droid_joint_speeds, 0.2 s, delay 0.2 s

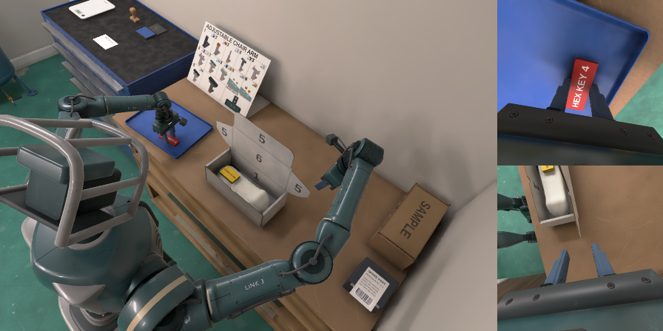R joints 101 32 -83 48 -73 99 -71, 602 -243 1079, 0 33 -94, 100 2 0, 40. L joints 76 64 -91 82 -95 76 -60, 480 425 819, -1 1 -100, -98 -19 1, 34. Torso joints 368. Base. Camera 43 -411 1845, 46 38 -80, 70 -71 5

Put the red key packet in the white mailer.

[-0.06, 0.03, -0.01, 0.06, -0.01, -0.06, 0.01, 0.64, 0.18, -0.26, 0.12, 0.28, 0.00, 0.29, 0.31, 0.73, 0.033, 0.000, 0.000, 0.00]
